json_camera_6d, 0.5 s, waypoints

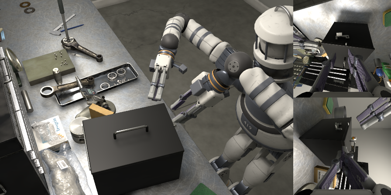R 30 -5 1016, -25 87 -43, -7 -46 -89, 0. L 97 43 894, -59 54 60, 25 83 -50, 35. Camera 929, 0 -67 -74
{"right": {"position": [0.030, -0.005, 1.016], "rotation": [0.966, 0.189, -0.175, -0.070, -0.459, -0.886], "gripper": 0.000}, "left": {"position": [0.097, 0.043, 0.894], "rotation": [0.767, 0.146, 0.625, 0.251, 0.828, -0.501], "gripper": 0.035}}

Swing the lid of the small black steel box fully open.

{"right": {"position": [0.034, -0.020, 0.993], "rotation": [0.968, 0.184, -0.171, -0.025, -0.605, -0.796], "gripper": 0.000}, "left": {"position": [0.012, 0.069, 0.876], "rotation": [0.579, 0.366, 0.729, 0.268, 0.759, -0.594], "gripper": 0.036}}
